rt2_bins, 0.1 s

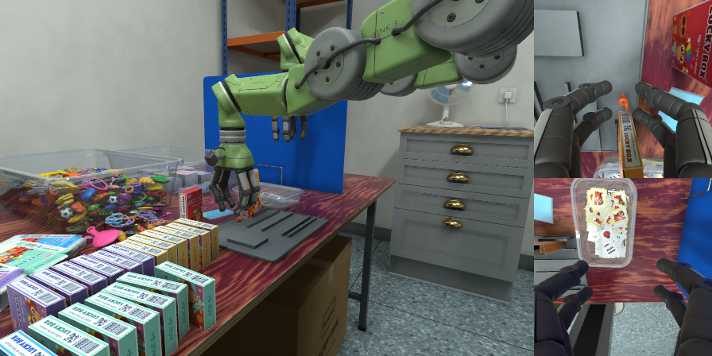R 551 -230 199, 0 1 -100, 1 -100 -1, 78, tips 18 -47 147, 18 47 147, -18 47 147, -18 -47 146. L 553 36 50, 0 -2 -100, 100 1 0, 26, tips 18 21 147, 18 -21 146, -18 -21 146, -18 21 146. Base. Camera 98 622 269, 52 -83 -20, -85 -53 1

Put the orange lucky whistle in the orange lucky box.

0 128 128 128 128 128 128 97 128 128 128 128 128 128 128 128 128 128 128 128 128 127 125 128 129 133 208 128 125 128 128 130 128 128 130 128 128 126 128 128 128 128
